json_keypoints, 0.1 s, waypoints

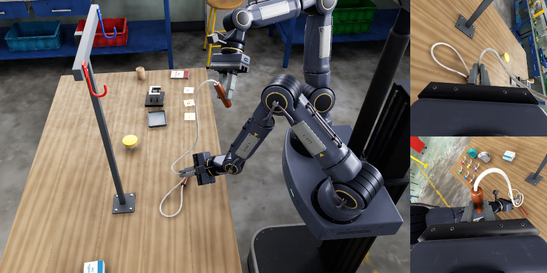R 417 -42 1288, 22 67 -71, 70 -61 -36, 20. L 554 -58 927, 77 -30 -55, 12 -79 60, 5. Base. Camera 543 823 1953, -6 -72 -69, -100 8 0
{"right": {"points": [389.9, -122.1, 1373.0, 402.6, -29.5, 1295.0, 431.0, -54.3, 1280.7]}, "left": {"points": [461.3, -21.2, 993.7, 555.8, -67.3, 934.5, 552.8, -48.0, 919.7]}, "base": [0.0, 0.0, 0.000]}

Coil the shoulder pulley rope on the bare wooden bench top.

{"right": {"points": [378.6, -98.8, 1375.7, 396.1, -11.5, 1294.7, 410.2, -23.5, 1287.2]}, "left": {"points": [426.9, -3.0, 973.8, 520.2, -47.6, 912.2, 517.4, -32.0, 899.9]}, "base": [0.5, 0.1, 0.000]}
